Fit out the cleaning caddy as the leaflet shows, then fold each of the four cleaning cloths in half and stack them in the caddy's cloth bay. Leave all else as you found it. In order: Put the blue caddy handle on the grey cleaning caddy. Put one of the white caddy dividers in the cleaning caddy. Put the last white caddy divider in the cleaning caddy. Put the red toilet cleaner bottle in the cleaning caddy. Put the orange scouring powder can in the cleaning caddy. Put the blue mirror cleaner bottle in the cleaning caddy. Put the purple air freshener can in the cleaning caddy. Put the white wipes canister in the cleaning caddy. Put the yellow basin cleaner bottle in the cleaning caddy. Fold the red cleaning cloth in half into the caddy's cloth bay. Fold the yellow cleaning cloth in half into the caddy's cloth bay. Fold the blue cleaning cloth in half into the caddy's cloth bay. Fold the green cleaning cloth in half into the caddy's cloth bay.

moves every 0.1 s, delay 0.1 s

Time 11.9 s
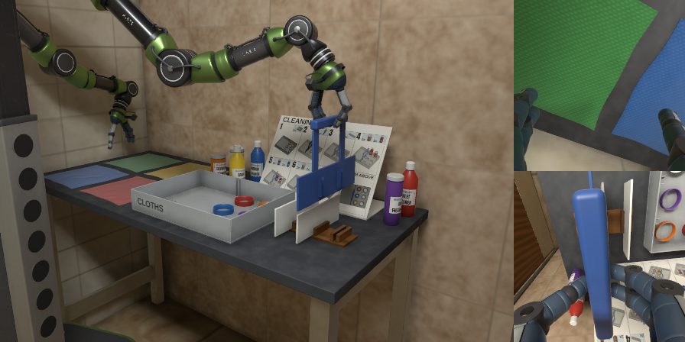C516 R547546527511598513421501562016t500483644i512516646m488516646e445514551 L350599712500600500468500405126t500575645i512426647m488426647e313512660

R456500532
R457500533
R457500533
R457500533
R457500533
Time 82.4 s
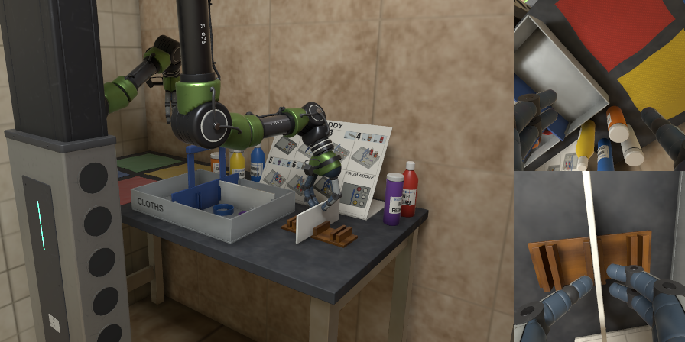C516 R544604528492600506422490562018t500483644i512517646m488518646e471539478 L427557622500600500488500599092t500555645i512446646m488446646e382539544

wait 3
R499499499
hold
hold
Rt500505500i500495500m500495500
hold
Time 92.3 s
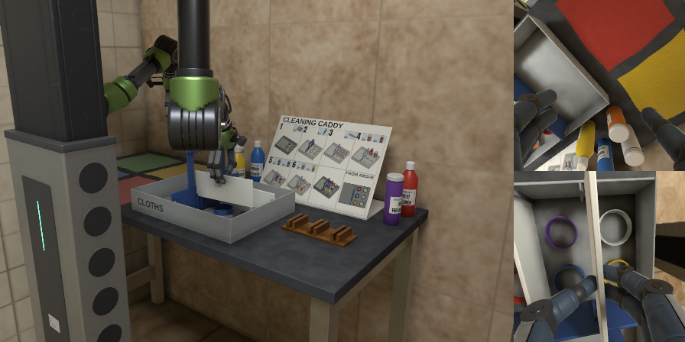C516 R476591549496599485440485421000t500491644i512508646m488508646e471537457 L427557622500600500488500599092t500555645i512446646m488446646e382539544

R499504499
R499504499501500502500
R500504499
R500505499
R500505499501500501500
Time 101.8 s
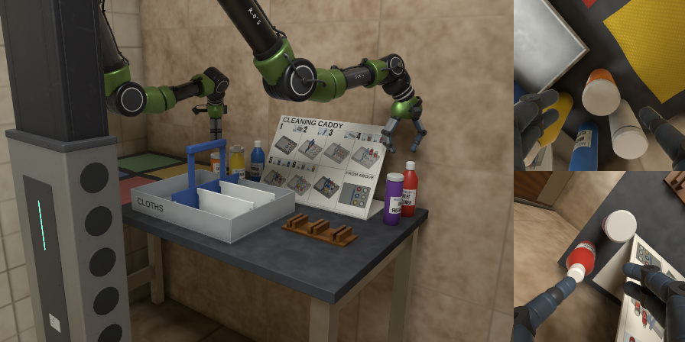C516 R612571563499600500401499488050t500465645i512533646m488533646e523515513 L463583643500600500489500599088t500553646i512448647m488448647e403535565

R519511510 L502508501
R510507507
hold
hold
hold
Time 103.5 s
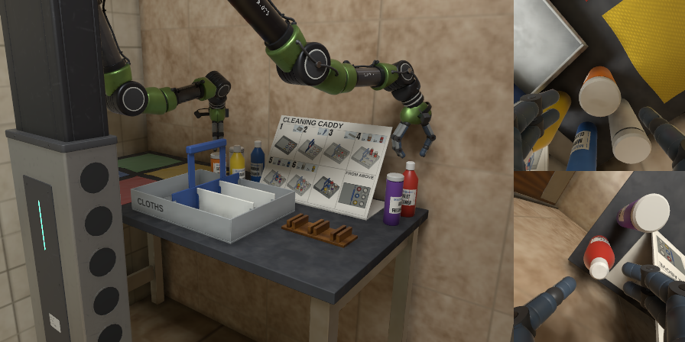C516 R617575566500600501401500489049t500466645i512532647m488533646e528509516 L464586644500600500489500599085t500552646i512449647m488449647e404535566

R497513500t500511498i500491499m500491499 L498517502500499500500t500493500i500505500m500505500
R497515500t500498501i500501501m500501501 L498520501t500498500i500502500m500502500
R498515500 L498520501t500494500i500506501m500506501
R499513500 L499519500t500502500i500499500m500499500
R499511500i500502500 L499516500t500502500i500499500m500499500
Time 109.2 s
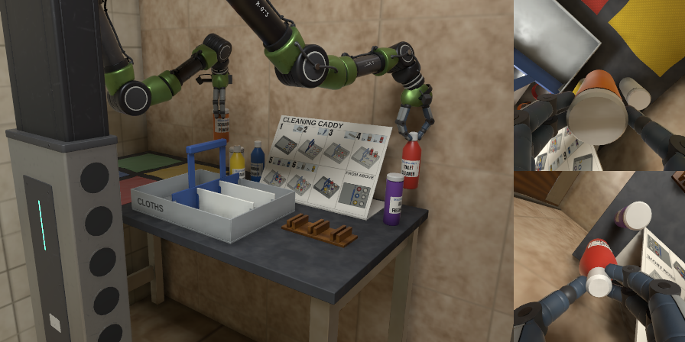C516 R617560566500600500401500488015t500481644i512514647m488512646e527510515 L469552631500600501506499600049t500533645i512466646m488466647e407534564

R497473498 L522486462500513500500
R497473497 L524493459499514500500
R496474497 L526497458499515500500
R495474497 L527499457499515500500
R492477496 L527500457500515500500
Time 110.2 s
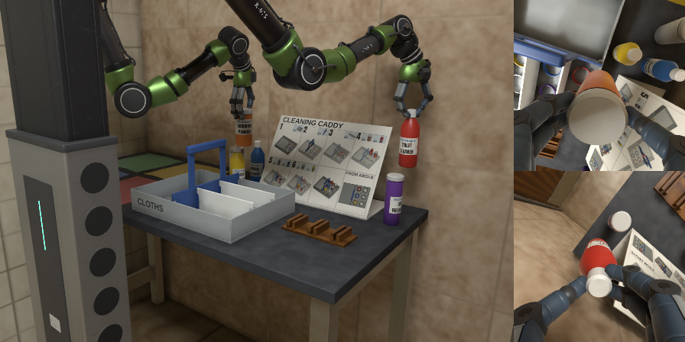C516 R612544563500600500401500488015t500481644i512514647m488512646e525512515 L491551599500600500542500591049t500533645i512466646m488466647e410535556

R479495490 L525513458500510499500
R477497490500498500500 L525513458500510499500
R476498490 L524514458500509499500
R476498489500498500500 L524514459500509499500
R476499489500498500500 L522517462500508500500
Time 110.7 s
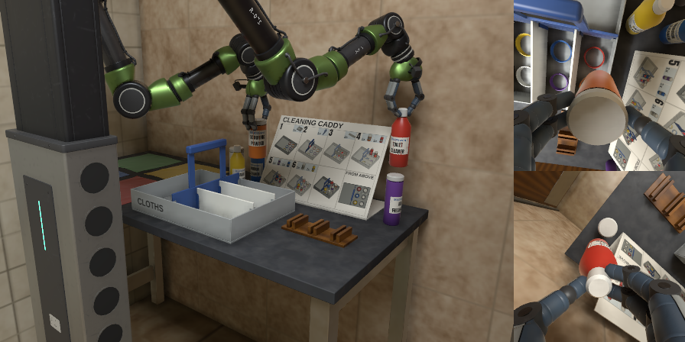C516 R604543559500600501401500485015t500481644i512514647m488512646e520518511 L502557582500600501555500584049t500533645i512466646m488466647e413534552

R476498489500498500500 L519521467499508500500
R476499490500498500500 L514528475499506500500
R475499490 L509535483
R476499490500498500500 L503542491500502499500
R476498490499498501500 L500545496
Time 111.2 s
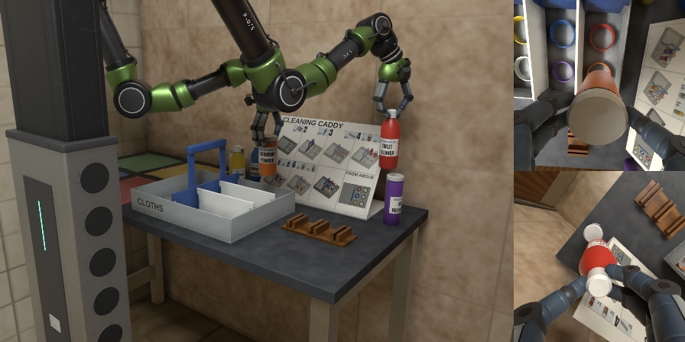C516 R595543555501600501402501483015t500481644i512514647m488512646e513524507 L509569571499600500562500579049t500533645i512466646m488466647e415534549

R478498490 L498543498
R481498492500498500500 L498538499
R485499493 L498529500
R488498495500499500500i500480491m500484493 L498521500
L498511500
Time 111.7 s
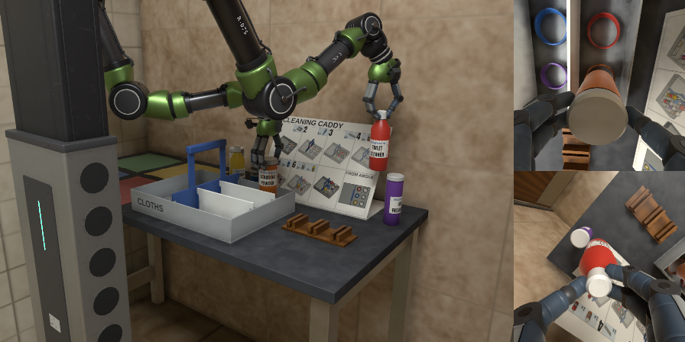C516 R587544551500600501402500480015t500481644i512514647m488512646e507528503 L510585570500600500562500578049t500533645i512466646m488466647e412535548

L498505500
hold
hold
hold
hold
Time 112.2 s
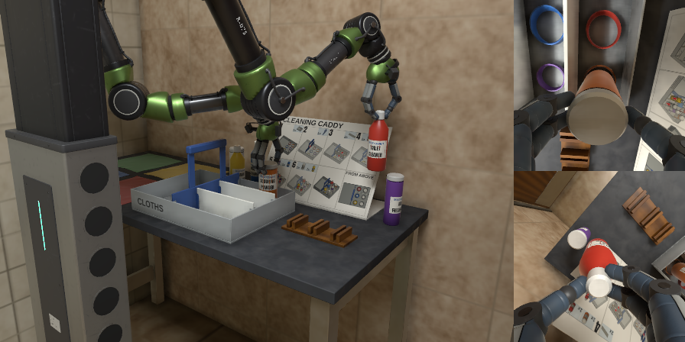C516 R586544551500600500402500480015t500481644i512514647m488512646e506528503 L510588570500600500562500578049t500533645i512466646m488466647e412535548

hold
R498498500
hold
hold
hold
Lt500478494m500522494
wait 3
L499499500
L499501500
L499504501
L499505500
L499506500
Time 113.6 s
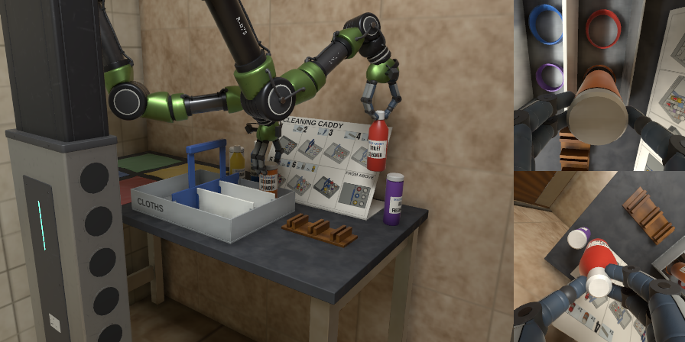C516 R586544551500600500402500480015t500481644i512514647m488512646e506528503 L510589570500600500562500578049t500533645i512466646m488466646e412535548

L499506500
L498506500
L498506500
L498505499
L498505499
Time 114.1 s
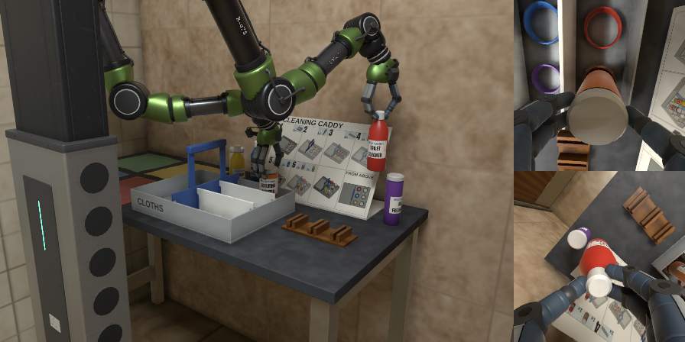C516 R586544551500600500402500480015t500481644i512514647m488512646e506528503 L510592570500600500562500578049t500533645i512466646m488466646e412535548

L498505499
L498506500
Rt500520492i500480490 L498506500
L499506500
L499505500
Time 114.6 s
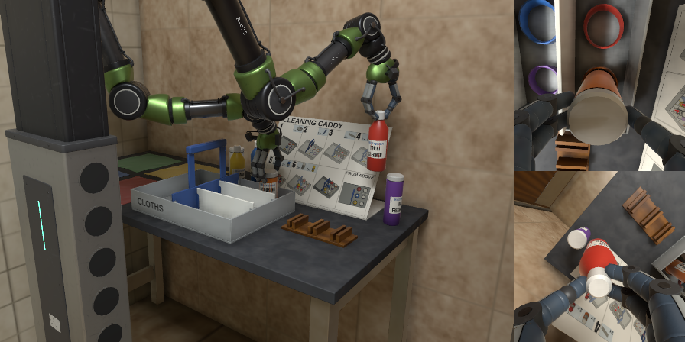C516 R586544551500600500402500480015t500481644i512514646m488512646e506528503 L510595570500600500562500578049t500533645i512466646m488466646e412535548

L499506500
L498506500
L498506500
L498498500
hold
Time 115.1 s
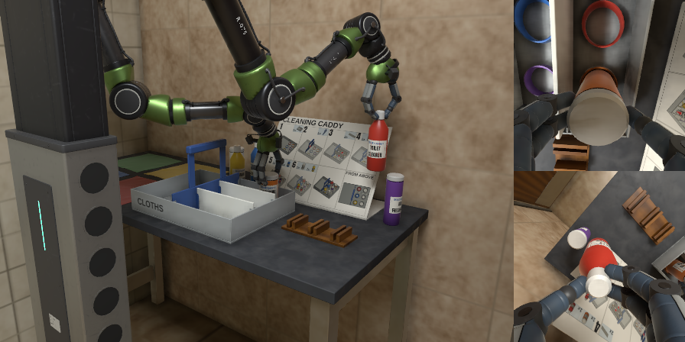C516 R586544551500600500402500480015t500481644i512514646m488512646e506528503 L510597570500600500562500578049t500533645i512467646m488467646e413535548

L498498500
hold
hold
hold
L497499499t500484497i500514498m500515497
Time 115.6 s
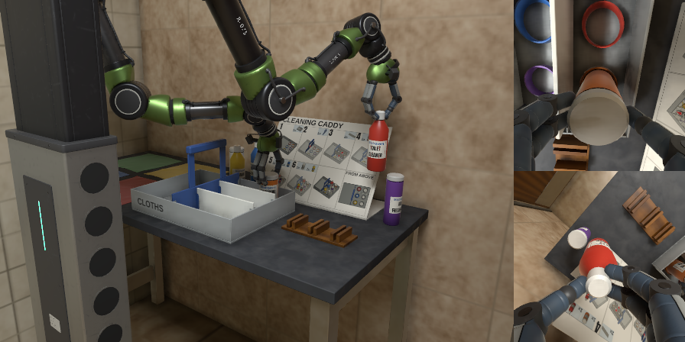C516 R587544551500600500402500480015t500481645i512514646m488512646e506528503 L510597570500600500562500578049t500533645i512467646m488467646e413535548

Lt500495499i500504499m500504499
Lt500501500i500499500m500499500
Lt500502500i500498500m500498500
Lt500503500i500497500m500497500
Lt500504500i500495500m500496500
Lt500512500i500489500m500489500
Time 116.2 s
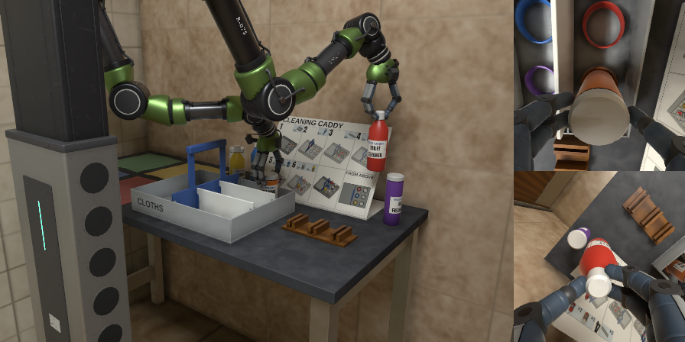C516 R586544551500600500402500480015t500481645i512514646m488512646e506528503 L510597570500600500562500578055t500537645i512464646m488464646e412535548

Lt500510500
hold
Lt500502500i500497500
hold
hold
L499490500
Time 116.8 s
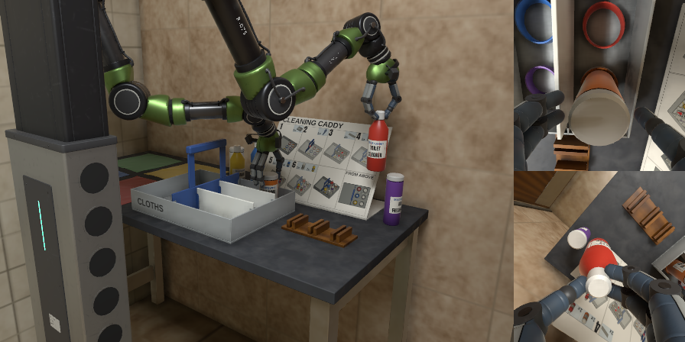C516 R586544551500600500402500480015t500481645i512514646m488512646e506528503 L510597570500600500562500578076t500547645i512454646m488454646e412535548

L499479500
L499464500
R497498500 L498454501
R490498503500499500500 L496451506500499500500
R480499506500497500500 L493454515500497500500
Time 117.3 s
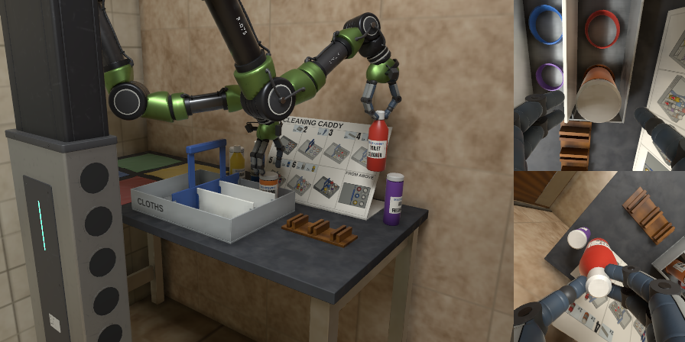C516 R586544551500600500402500480015t500481644i512514646m488512646e506528503 L510585571501600500562499578076t500547645i512454646m488454646e412535548

R467499511500494500500 L489463528500494500500
R457500514500492500500 L485472539500492500500
R450500516500491500500 L482478547500491500500
R447500516500490500500 L481481550500490500500
R446500515500490500500 L480481551500490501500
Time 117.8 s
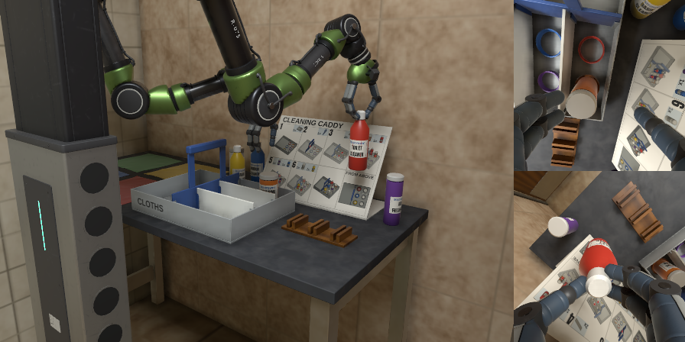C516 R570545557500600500405500470015t500481645i512514646m488512646e497532501 L504571586501600500554500584076t500547645i512454646m488454646e412535552

R446500514500489500500 L481482551500490501500
R446500513500489500500 L481482550500490500500
R447500513500489500500 L481483551500490500500
R446500513500489500500 L480487551500490500500
R446500513500489501500 L480492552501490500500
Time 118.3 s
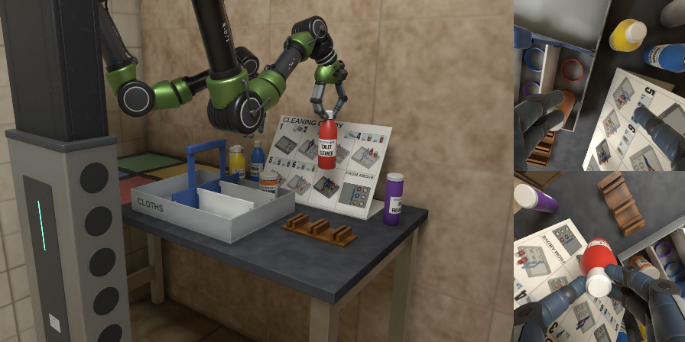C516 R548545562501600500411501455015t500481645i512514646m488512646e486536497 L497564607500600499541501591076t500547645i512454646m488454646e413534559

R446500513500489501500 L479498552501491500500
R446500514500489501500 L479501552501491500500
R447500515500489500500 L478503552500491500500
R448500516500489500500 L478503552500490500500
R449499518500489500500 L478504552501490500500
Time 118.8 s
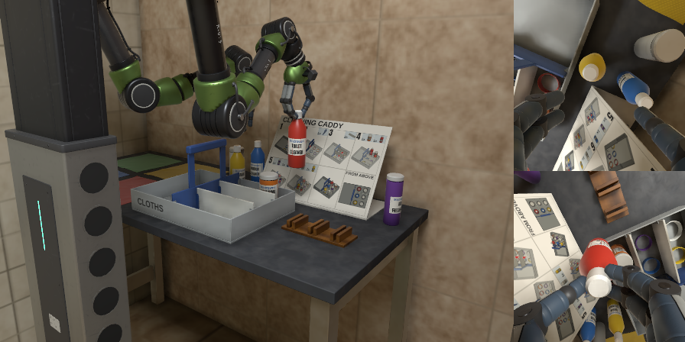C516 R528546568501600500418500443015t500481645i512514646m488512646e479537494 L489565627500600499530501596076t500547645i512454646m488454646e414532564

R450499520500489501500 L479504551501490500500
R450499522500489501500 L481503547501492500500
R450499523501489501500 L483503540501493500500
R451499523501489501500 L486502531501494500500
R451500523501490501500 L489501522
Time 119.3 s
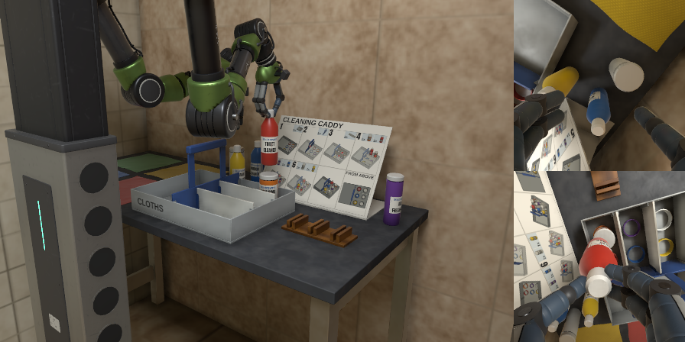C516 R507546577501600500428500431015t500481645i512514646m488512646e475538494 L481566647500600500518500598076t500547645i512454646m488454646e415530573

R455503521500490500500 L494500513
R460509518500491500500 L497499505500499500500
R471521513
R482533507501496501500
R492544502
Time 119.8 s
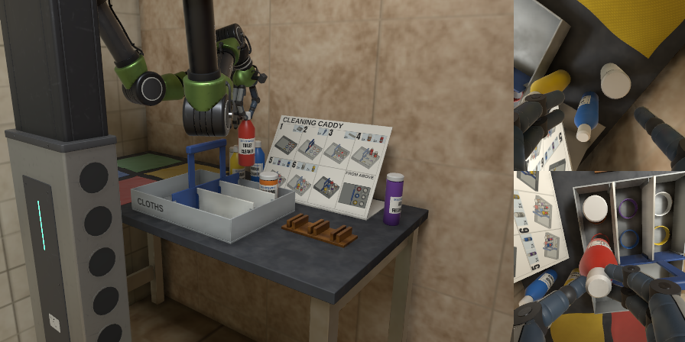C516 R491551585501600500437500422015t500481645i512514646m488512646e472537497 L479567652500600500515500599076t500547645i512454646m488454646e415529576

R497548499
R500546498500500500500
R500540498
R500530499
R499522499
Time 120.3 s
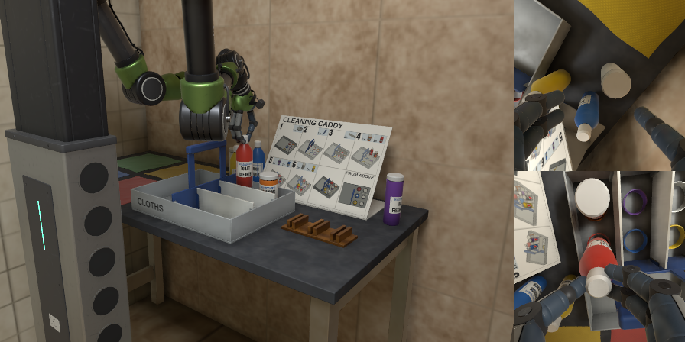C516 R490570585500600499438500422015t500481645i512514646m488512646e471539489 L479567652500600500515500599076t500547645i512454646m488454646e415529576

R499512499
hold
L499499499
hold
hold
hold
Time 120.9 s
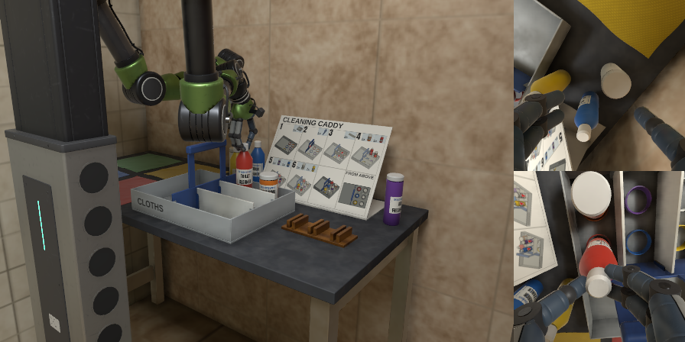C516 R490574585500600500438500422015t500481645i512514646m488512646e471539488 L479567652500600500515500599076t500547645i512454646m488454646e415529576

hold
R501499499
L500499498
hold
hold
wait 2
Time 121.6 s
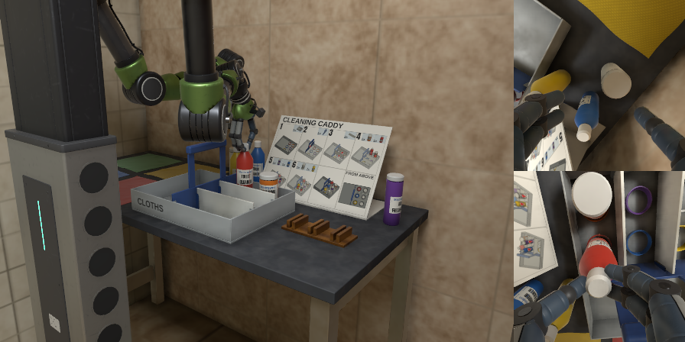C516 R490575585500600500438500422015t500481645i512514646m488512646e471539487 L480567651500600500515500599076t500547645i512454646m488454646e415529576

hold
hold
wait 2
R499499499
R498501498
R498503498
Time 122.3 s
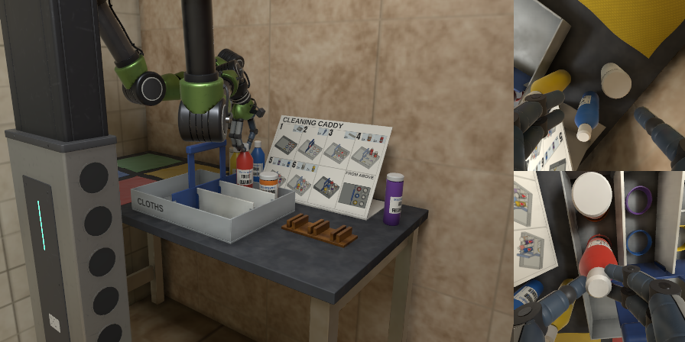C516 R490575585500600500438500422015t500481645i512514646m488512646e471539487 L480567651500600500515500599076t500547645i512454646m488454646e415529576

R498505498
R499506498
R499506499
R500506499
R500505499
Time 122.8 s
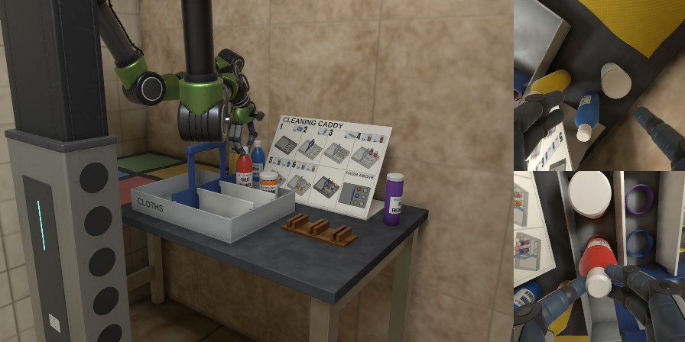C516 R490578585500600500438500422015t500481645i512514646m488512646e471539487 L480567651500600500515500599076t500547645i512454646m488454646e415529576

R500506499
R499506499
R499506499
R499505499
R499505499
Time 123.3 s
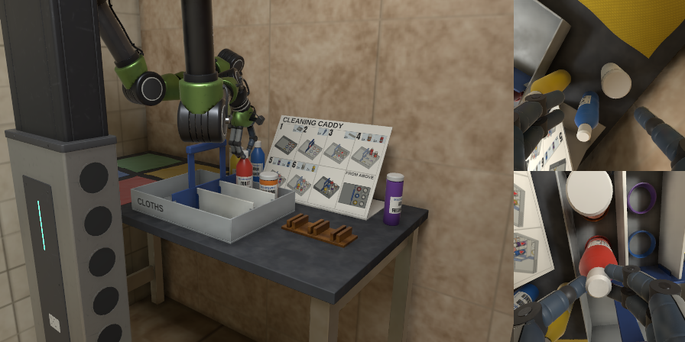C516 R490581585500600500438500422015t500481645i512514646m488512646e471539486 L480567651500600500515500599076t500547645i512454646m488454646e415529576

R500506499
R500506499
R500506499
R499506499
R499498499
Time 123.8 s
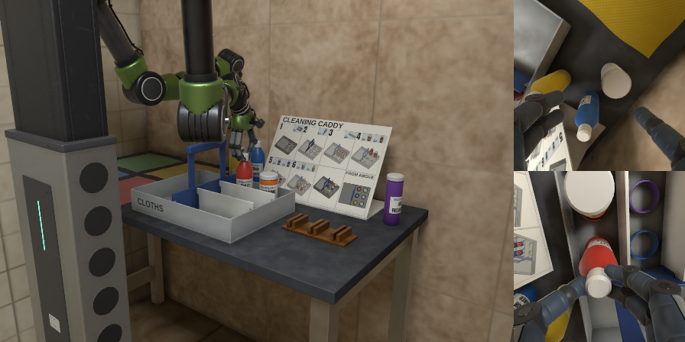C516 R490583585500600500438500422015t500481645i512514646m488512646e471539486 L479567651500600500515500599076t500547645i512454646m488454646e415529576

R500498498
hold
hold
hold
hold
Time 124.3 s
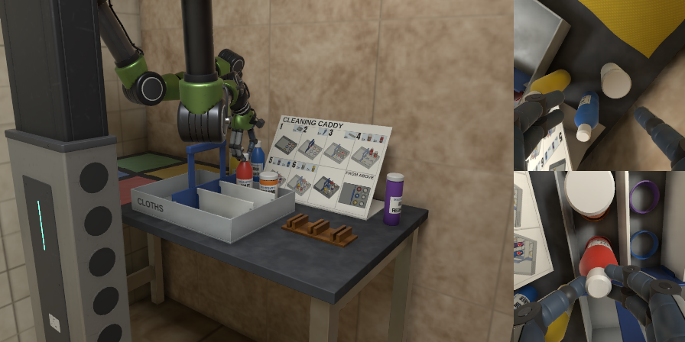C516 R490583585500600500438500422015t500481645i512514646m488511646e471539486 L480567652500600500515500599076t500547645i512454646m488454646e415529576

R499499498t500513495i500486494m500490496
Rt500503499i500497499m500498499
Rt500499500i500501500m500501500
Rt500498500i500502500m500502500
Rt500497500i500503500m500503500
Rt500495500i500507500m500507500
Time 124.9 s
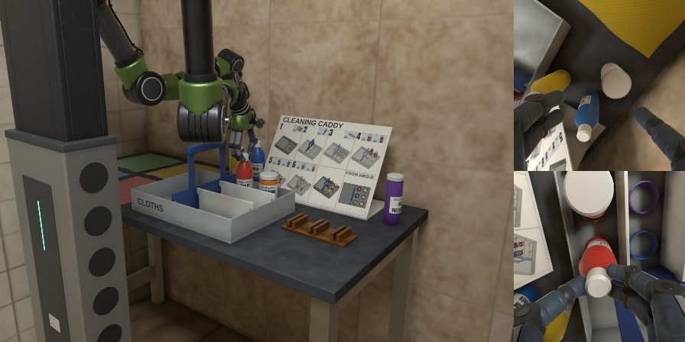C516 R490583585500600500438500422020t500478645i512516646m488514646e471539486 L479567651500600500515500599076t500547645i512454646m488454646e415529576

Rt500485500i500517500m500521500
Rm500518500
Rt500492500i500511500m500513500
Rt500499500
hold
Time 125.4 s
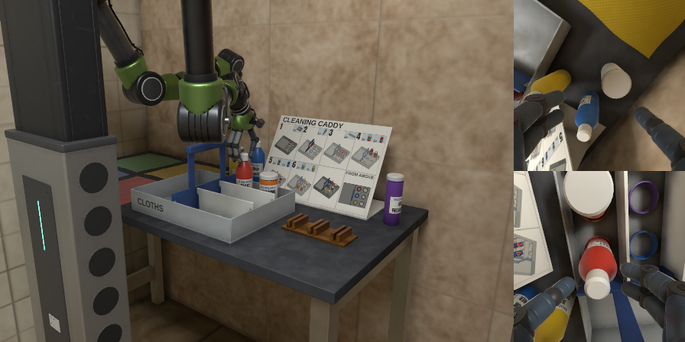C516 R490583585500600500438500422051t500465645i512532646m488532646e471539486 L479567651500600500515500599076t500547645i512454646m488454646e415529576

hold
R499491499t500494500i500507500m500507500 Lt500494500i500506500m500506500
R500481499t500487500i500514500m500513500 Lt500488500i500512500m500513500
R502468498 Lt500488500i500512500
R507461496500501500500 Lt500493500i500506500m500506500
R518467491500504500500m500504500 Li500502500m500502500
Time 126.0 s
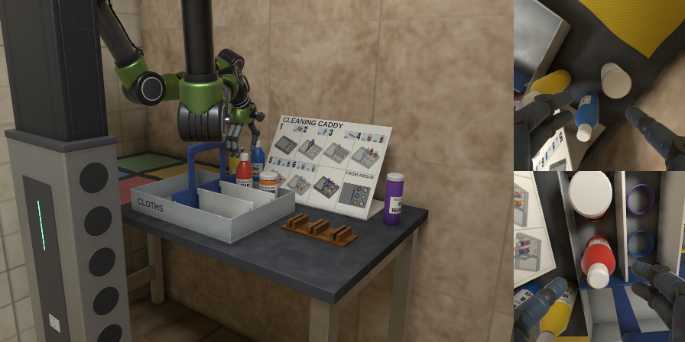C516 R491575585500600500438500422074t500454645i512545646m488545646e471539487 L479567651500600500515500599053t500536645i512465646m488465646e415529576

R531478486500507500500i500501500 Lt500493499i500505500m500505500
R542489481500509500500 Lt500484497i500512498m500512498
R548495479500510500500 Lt500497500i500503500m500503500
R550498478500511500500 Lt500504501i500498500m500498500
R551499478500511499500 Lm500494501
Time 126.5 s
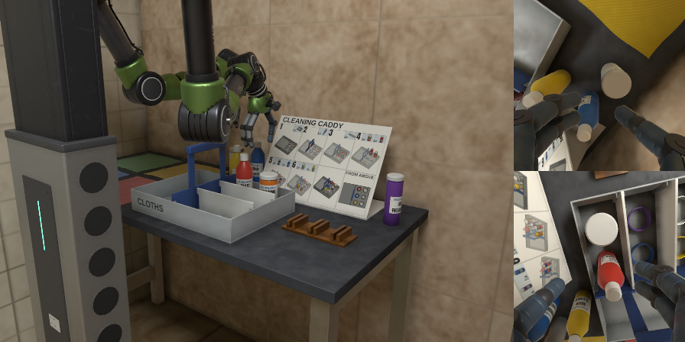C516 R505569579500600500430500429076t500453645i512546646m488546647e472539486 L480567651500600500515500599038t500527644i512472646m488472646e415529576

R551499478500511499500 Lt500505501
R551498478500511499500
R551498478500511499500
R551498478500511499500 L500499499
R551499477500511499500 L506500496
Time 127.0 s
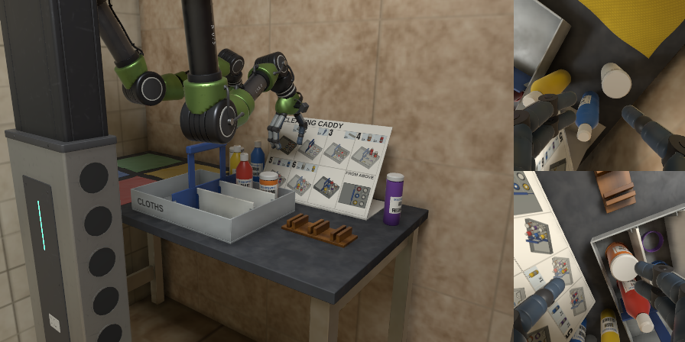C516 R529568569500600501419500442076t500453645i512546646m488546647e475539486 L480567651500600500515500599049t500534646i512467646m488467646e415529576

R551498478500511500500 L514501493
R551499478499511500500 L524502489
R552499479499511499500 L532503487
R552501480500511499500 L537504485
R553502482500512499500 L538507485
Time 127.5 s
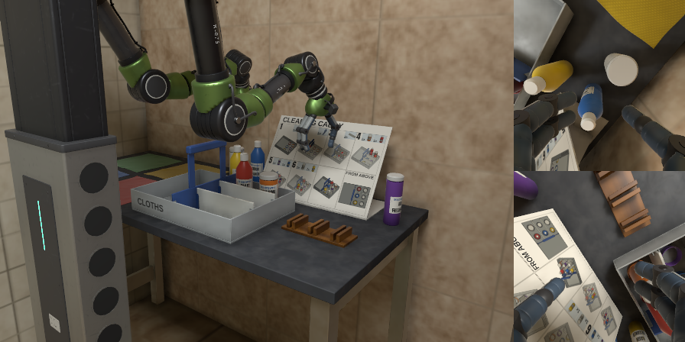C516 R548568562500600500411500454076t500453645i512546646m488546647e479538489 L488568648500600500515500599049t500534646i512467646m488467646e419527576

R553503483500512499500 L533510486
R552503484500512499500 L525513489
R552503484500512499500 L517514492
R552502485500512499500 L511512495
R552502485500512499500 L506507497
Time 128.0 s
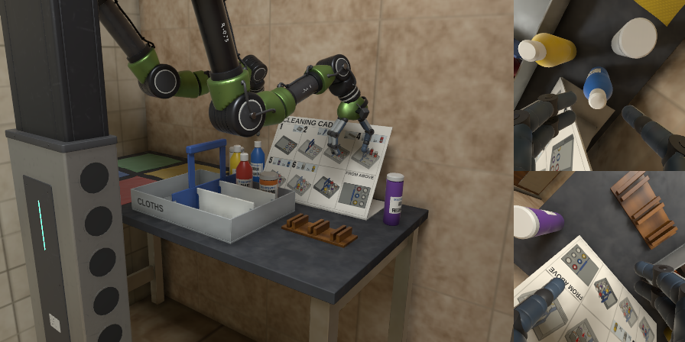C516 R571570555500600500405500470076t500453645i512546646m488546647e489536494 L500573644500600500515500599049t500534646i512467646m488467646e426523576

R552503485500511499500
R551505485500511499500 L499501499
R549508485500510499500
R540513488500508500500
R530518491
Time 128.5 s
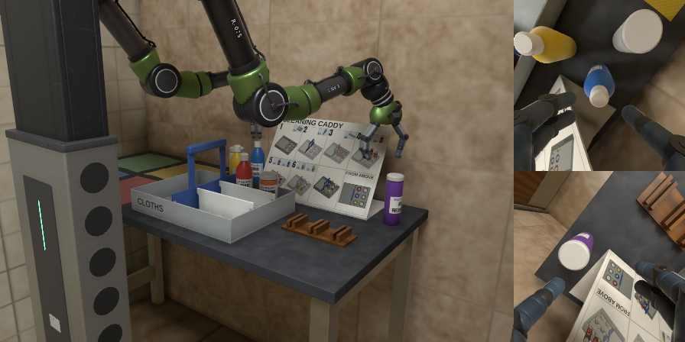C516 R594573549500600500401500487076t500453645i512546646m488546647e505530500 L501574643500600500515500599049t500534646i512467646m488467646e427523576

R519520495
R512517497
R505511498
hold
hold
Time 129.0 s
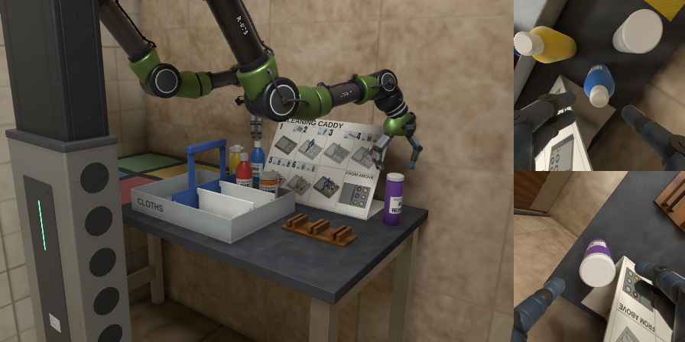C516 R600580547499600500401500488076t500453645i512546646m488546647e508528500 L501574643500600500515500599049t500534646i512467646m488467646e427523576

hold
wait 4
R498498501 L498499501
hold
hold
hold
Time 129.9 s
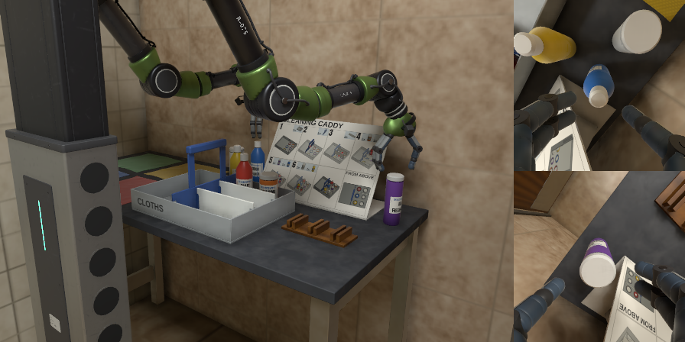C516 R600580548500600500401500488076t500453645i512546646m488546647e508528500 L501574643500600500515500599049t500534646i512467646m488467646e427523576

hold
R499502500t500503500i500498500m500498500 L498502500t500497499i500501500m500501500
R499506500t500510500i500493500m500493500 L498505500t500489498i500507499m500508499
R499512500499501499500t500503500i500498500m500498500 L498509500t500497499i500502500m500502500
R499515501t500511500i500491500m500491500 L498512500t500489498i500509499m500509499
R499518501t500498500i500500501m500501500 L498515501t500503501i500500501m500500501
R499519501i500501500m500501500 L498515501
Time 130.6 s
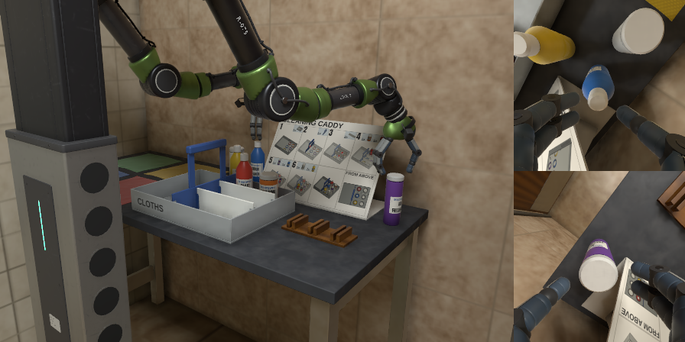C516 R600583548500600500401500489066t500459645i512542646m488542647e508528501 L501577644500600500515500599038t500527644i512471646m488472646e427523576

R499517500i500503500m500503500 L498514501m500497501
R498514500m500501500 L498512500
R498511500 L498509499
R498508499 L499506499
L499503499
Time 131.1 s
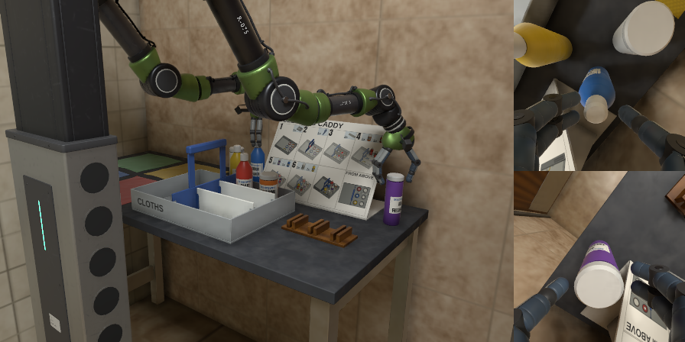C516 R600590548501600499401500489068t500457645i512542647m488542647e509528501 L501583644500600500515500599041t500530645i512471647m488471647e427523577

R499501499
hold
hold
R498499500
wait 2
Rt500505501i500496500m500496500 Lt500496500i500504500m500505500
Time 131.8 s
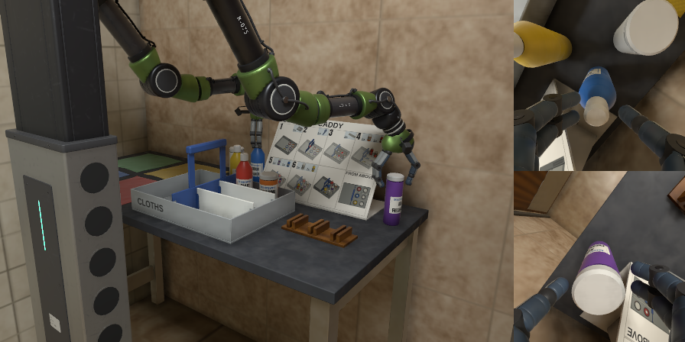C516 R600592548501600499401501489068t500457645i512542647m488542647e509528501 L501584644500600500515500599041t500530645i512471647m488471647e427523577

Ri500495500m500495500 Lt500495500i500505500
Rt500505500i500495500m500495500 Li500505500m500506500
Rt500505500i500495500m500495500 Lt500495500i500505500m500506500
Rt500505500i500495500m500495500 Lt500496500i500505500m500505500
Rt500505500i500495500m500495500 Lt500496500i500505500m500506500
Rt500505500i500495500m500495500 Lt500496500i500505500m500506500
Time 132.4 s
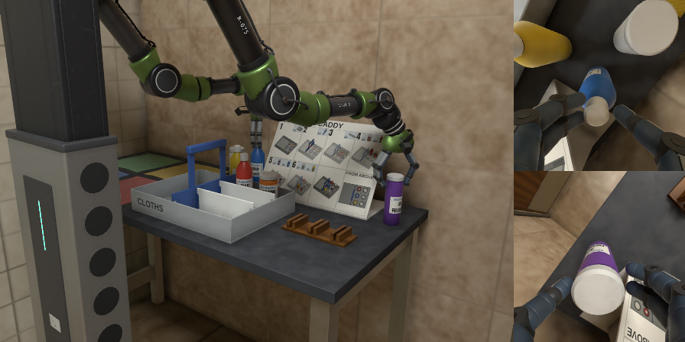C516 R600592548501600499401501489053t500465646i512535647m488535647e509528501 L501584644500600500515500599026t500523645i512479647m488479647e427523577

Rt500505500i500495500m500495500 Lt500496500i500505500m500506500
Rt500505500i500495500m500495500 Lt500496500i500505500m500500499
Rt500505500i500495500m500495500 Lt500498500i500505500
Rt500500499i500499500m500495500 Lt500497499i500503499m500505499
Rt500505499i500497499m500497499 Lt500489495i500509496m500513496
